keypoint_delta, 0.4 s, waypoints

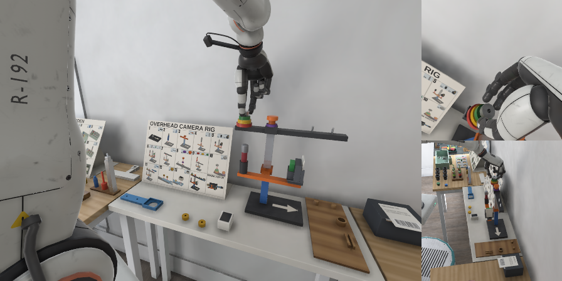R 121 101 663, 0 100 1, 37 -1 93, 30, tips 24 39 176, 35 91 178, 4 89 177, -14 59 88, -31 57 80. Camera 481, 0 31 95, 100 -1 0

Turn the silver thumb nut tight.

R500500500508500519493500481t491515498i503484499m511496499r500500500l500500500
